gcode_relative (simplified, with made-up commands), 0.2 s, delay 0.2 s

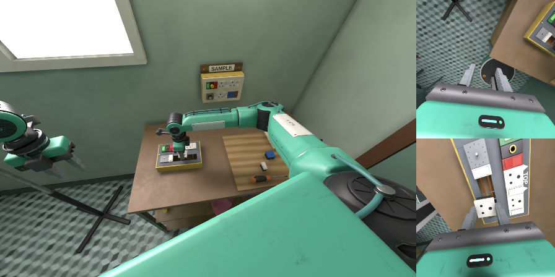R 566 -83 116, 0 -1 -100, 92 -39 0, 43. L 497 279 316, 0 1 -100, -1 -100 -1, 48. Base. Head -24 49. Camera 128 -31 713, 60 -27 -75, -41 -91 0

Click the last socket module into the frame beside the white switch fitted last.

T1 G91 G1 X4.0 Y6.6 Z-5.6 A0.0 B-0.1 C0.4 S33.4
